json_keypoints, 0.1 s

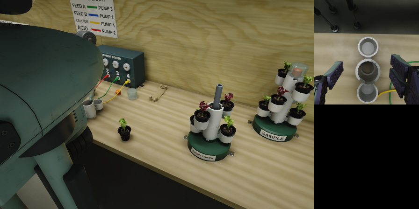R 566 218 136, -34 5 -94, 14 99 0, 82. Base. Camera -35 -355 606, 77 28 -57, 33 -94 -1
{"arm": {"points": [606.4, 212.2, 248.3, 558.3, 167.6, 135.6, 572.9, 268.4, 135.5]}, "base": [0.0, 0.0, 0.000]}

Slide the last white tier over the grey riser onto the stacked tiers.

{"arm": {"points": [609.5, 211.4, 240.3, 561.0, 167.3, 127.6, 576.5, 267.9, 127.5]}, "base": [-0.1, -0.1, 0.000]}
